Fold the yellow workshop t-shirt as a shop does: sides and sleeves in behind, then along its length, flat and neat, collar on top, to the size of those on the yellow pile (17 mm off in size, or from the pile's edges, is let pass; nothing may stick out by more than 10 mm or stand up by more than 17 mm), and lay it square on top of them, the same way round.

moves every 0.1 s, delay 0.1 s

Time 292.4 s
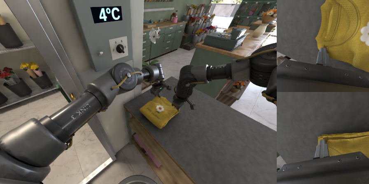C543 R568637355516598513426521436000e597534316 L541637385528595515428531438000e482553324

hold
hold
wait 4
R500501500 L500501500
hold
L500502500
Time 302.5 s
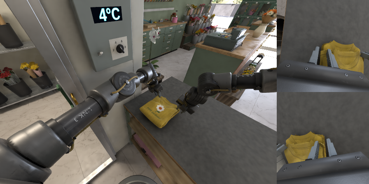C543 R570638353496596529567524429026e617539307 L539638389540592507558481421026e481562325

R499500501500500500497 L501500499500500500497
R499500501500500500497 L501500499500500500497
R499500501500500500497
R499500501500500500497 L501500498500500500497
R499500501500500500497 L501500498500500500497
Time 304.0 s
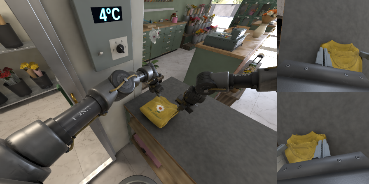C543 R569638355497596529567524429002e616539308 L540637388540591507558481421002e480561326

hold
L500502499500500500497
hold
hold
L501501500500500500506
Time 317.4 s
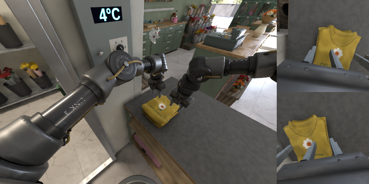C543 R556624347494599509565511425045e607529311 L532624376515599500564490423045e482543324

R486498484498500501500 L482498486497500505500
R493499491 L490499492498500504500
hold
hold
hold
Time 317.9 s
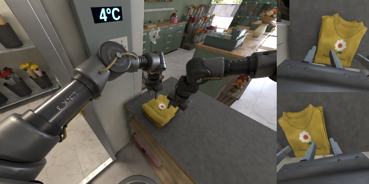C543 R551624342493599508565510425045e605529311 L526623372509600497565492424045e477537326

R494499493499500501500e497497500 L493500494498500502500
R487499486498500501500 L486500488498500504500
R483499482498500501500 L482500484497500506500
R483500482498500500500 L482500483497500506500e493494502
R484500482498500500500 L483500483497500506500e493498503
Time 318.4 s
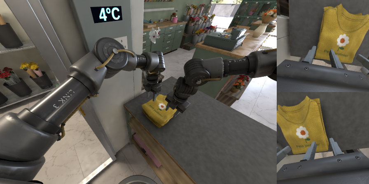C543 R547623337492600506565509424045e604528312 L521623367503600494565493424045e476535326

R484500482497500501500 L484500483497500506500
R483500481 L483500482497500507500
R484500482498500501500 L485499482497501506500
R490500488 L490499488498500504500
R496500495499500500500
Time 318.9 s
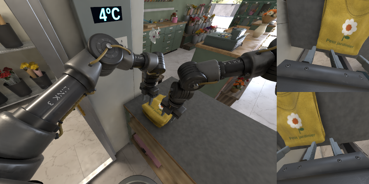C543 R539623328491600502565507424045e599528314 L513623359493599490565496424045e472532327

hold
L500501500
hold
hold
R500501499500500500497 L501503497501500500497
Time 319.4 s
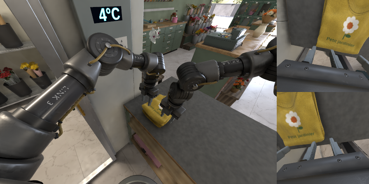C543 R539624328491600501565507424045e598528314 L512624358493599489566497425045e472532327

R500503498 L502507494502501500497
R500504498 L503510493503501500500
R500503498500500500497 L502511494503500500497
R500503498 L502511494502500499500
R501503498500500500497 L502512495502500499497
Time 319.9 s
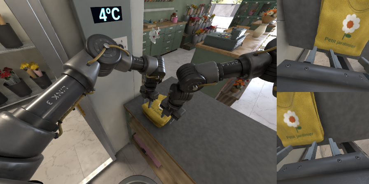C543 R539625327491600501565507424040e598529314 L513628356492599493565499424039e471533328

R501503498 L502512496
R501502499500500500497 L502513497501500500500
R501502499 L502513497501500499500
R501502499 L502513498
L501509499501500499497
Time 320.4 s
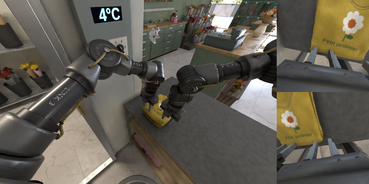C543 R539626327491600501565507424034e599530314 L514634354494600495565500424036e470537329

L501504499500500500497
L500500499500500500500
hold
hold
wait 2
L500501500
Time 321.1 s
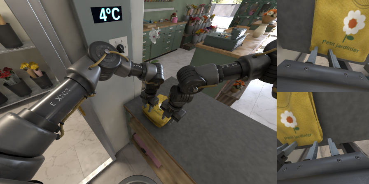C543 R539627326491600501565507424034e599530314 L515635354494600495565500424033e470538329

L500502500
L500504500
L500505500
L500505500
L500504500
L500503500
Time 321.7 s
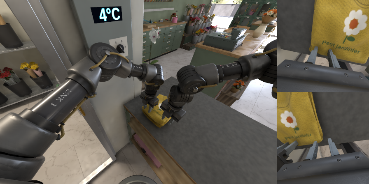C543 R539626326491600501565507424034e599530314 L515637354494600495565500424033e470539329

L500503500
hold
L500503500
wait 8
L500494500
L500486500
L499481501500500499500
R499500500 L499483501
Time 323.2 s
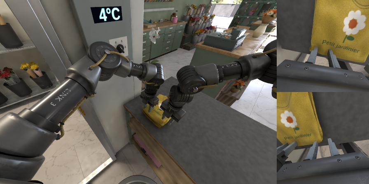C543 R539627326491600501565507424034e599530314 L515635354494600495565500424033e470538329

R496501503499500499500 L497486504
R493502506499500498500 L495489508498500500500
R490504510498500497500 L491491513
R487506512498500497500 L489493516497500500500
R487508512498500497500 L490494515497500500500
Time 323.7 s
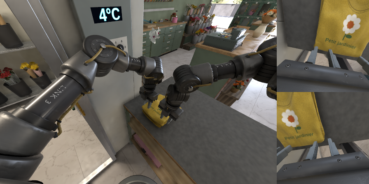C543 R537627329493600500565504424034e595530316 L513628357495600494565499424033e468534329

R489508510498499497500 L492495513
R494509507 L496496507499500501500
R497511503 L498496504
R499514501e498506502 L500497502
R500514500 L500498502
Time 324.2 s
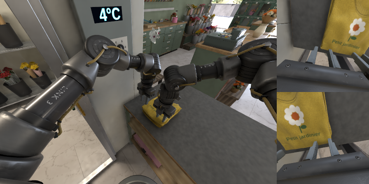C543 R533632333497600497566500425034e587534319 L510626362494599491565497424033e469534329

R500509501
R500504500 L500499500
hold
hold
hold
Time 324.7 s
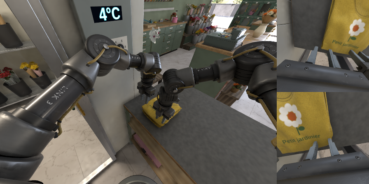C543 R533635333497600497566500425034e586535320 L510625362494599491565497424033e469533328

R500501500
R500502500
R500503500
R500504500
R500504500
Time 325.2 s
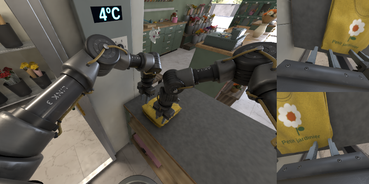C543 R533636333497600497566500424034e586536320 L510625362494599491565497424033e469533328

R500504500
R500504500
hold
hold
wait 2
R500493499 L501499502
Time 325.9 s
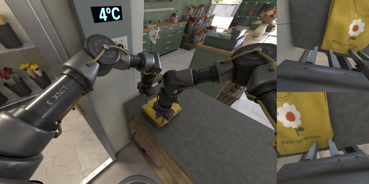C543 R533637333497600497566500425034e586537320 L510625362494599491565497424033e469533329

R500484499500501500500 L502499503499500500500
R500479500 L503499503499500501500
R500480500 L505499503499500501500
R503483500501500501500 L507498504
R508486501503500501500 L509498505500500499500
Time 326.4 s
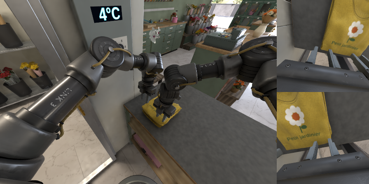C543 R533629333497600498565500424034e587532319 L511624364493599490565496424033e473534327

R515488504504500502500 L511499506501500498500
R520490506504500502500 L513500506
R525492507504500502500 L515500507501500498500
R527495508503500502500e529494488 L516499508500500498500
R520498505 L511499506
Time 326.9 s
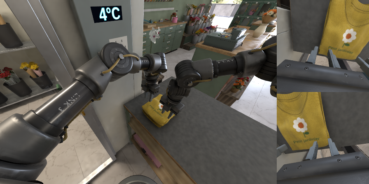C543 R542624335494600504565507424034e596528315 L517624367496599490565495424033e479537325

R509499502501500501500
R500500500
hold
hold
hold
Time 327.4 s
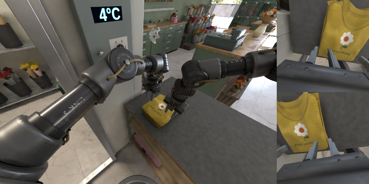C543 R545624336492600505565509424034e602528312 L519624368497599490565494424033e483540323

R506500506501500499497 L507500503502500497497
R510500512502500498500 L512501508504500494500
R514501516 L516502511504500492497
R515503517502500499497 L517503512504500492497
R517504518503500499500 L520503512504500492497
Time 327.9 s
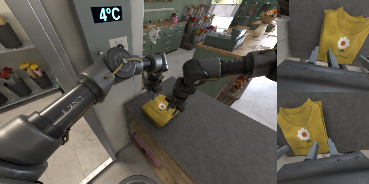C543 R549624341494600507565509424028e603528312 L524625371504600494565493424027e482540324

R517504518503500499497 L521503512505500492497
R518505521503500498500 L524505514505500492497
R520508524503500498497 L525508516505500491497
R519511523 L525511515505500490497
R517513519502501499497 L520513513505500491497
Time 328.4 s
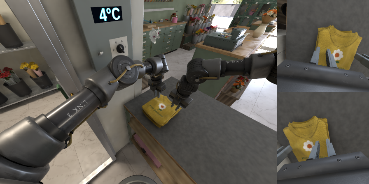C543 R558627351497599512565511425022e605530312 L535627378518598502563490423020e484546324

R510515512 L513515508503500494496
R504518506 L506517504502500497500
R500517502e498509503 L502517500
R500514501501500500500 L501514500
R500508500501500500497
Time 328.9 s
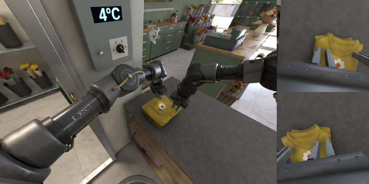C543 R562635355497599513565512425019e605536313 L540635380525597506563488423016e484554323

L500502501
L500501500
hold
hold
hold
hold
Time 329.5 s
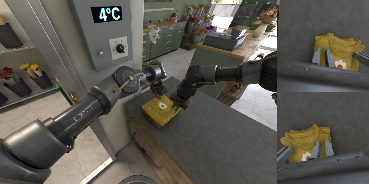C543 R562636356497599514565512425016e605537313 L540636381525597506563488423016e485556323

L501501500500500499500
R501501501 L502501501501500498500
R502501501 L502501502
R504501502 L503501502501500499500
R505501502 L504501502501500499500
R506501502 L505501503501500499500
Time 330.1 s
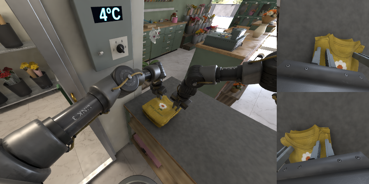C543 R562636356497599514565512425016e606537313 L541636381527596507563488423016e485556324

R505501502 L505501503501500498500
R505500502 L505501503
R504500501
hold
hold
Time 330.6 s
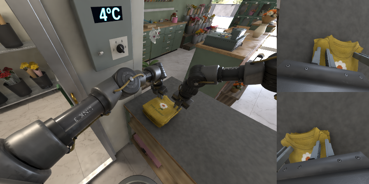C543 R565636356497599514565512425016e607537312 L542636382529595508562488423016e486557323

hold
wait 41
R500499501 L501500501
R501494500 L501495501
R501487500 L501488501
R501482499 L500483501
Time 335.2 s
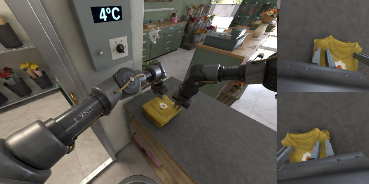C543 R565635356497599514565512425016e607536312 L542635382529595508562488423016e486557322

R500483498 L499483500
R500489499 L498488501
R500495500
hold
hold
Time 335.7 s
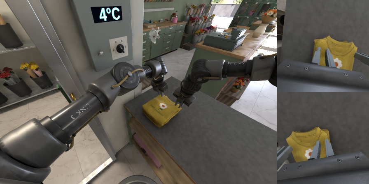C543 R565629356497599514565512425016e608532311 L542629383529595508562488423016e485552323

hold
R497492495499500500518 L495492497499500503518
R494485490498500500500 L489485496498500506500
R489479484498500500500 L482479493497500508500
R486480479497500500500e496483497 L477481490496500508500
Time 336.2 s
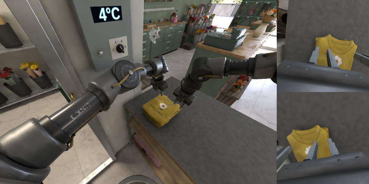C543 R564626354497599512565511425034e608531310 L539626382524597507563490423033e485550323

R482484477e495485498 L473483488496499508500
R482489479497500500500e494489500 L474489489496499508500
R488495486 L482494492
hold
hold
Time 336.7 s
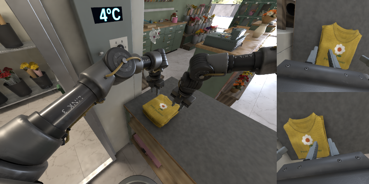C543 R557620345497600509565508424034e606525310 L529620377513599502565493424034e482540324

hold
hold
R493500493499500501500 L492500495498500503500
R486500486499500502500 L484500490495500507500
R481500481498500503500 L479500485494500509500
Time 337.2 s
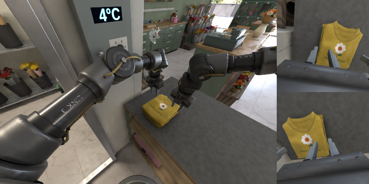C543 R555621343496600508565508424034e606525310 L527620376511599500565493424034e481540324

R480500482498500503500 L480501484494500508500
R480502482497500503500 L480502482494500508500
R480503483 L481503483494500508500
R487502489498499501500 L487502488496500506500
R494501495
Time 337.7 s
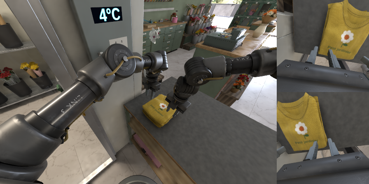C543 R546621335492600505564509424034e604526311 L518621369497599490566495425034e482538323

R499500499500500501500
hold
hold
hold
hold
hold
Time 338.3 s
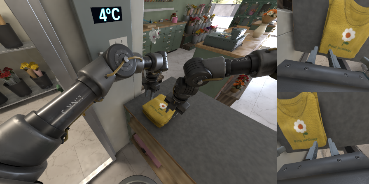C543 R545621334491600504564509424034e603527311 L517621368496599489566495425034e482537323

R499501500500500500497 L503501500500500499497e505509498
R490504500499500499497 L513505502502500497497e508514497
R480509499498500499500 L524509503505500495497e509515496
R476512499497500499500 L528512504507500494497e505511498
R478513499497500499497 L526513504507500493497
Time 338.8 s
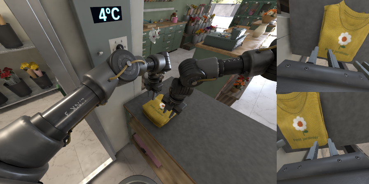C543 R540623334492600502565507424031e599527313 L523623369500600493565495424028e484541322

R483514500498500499500 L520514503507500493497
R488515500498500499497 L514515502507500494497
R493516501e488510506 L508515501505500496497
R497517502499500500497e493509504 L504516500e497514503
R499518501 L503516499500500499500e503519500
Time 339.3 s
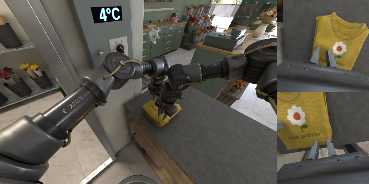C543 R534631334494600499565503424022e591533318 L531631370509600503565497424022e481545325

R500518501 L502516499e504519499
R500511501 L501511499e502511499
R499505500 Le501506499
hold
hold
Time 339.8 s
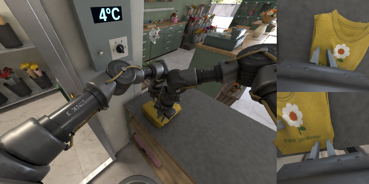C543 R534636335494600499565503424022e589537319 L532636369509600503565496424022e482551325

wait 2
R500500500
R500501500
R500502500 L500502500
R500504500 L500504500
L500504500
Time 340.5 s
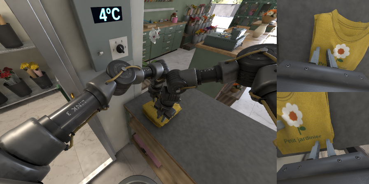C543 R534636335494600499565503424022e589537319 L532636370509600503565496424022e482552325

R500503500 L500503500
R500504500 L500504500
hold
R500504500 L500504500
L500505500
R500505500
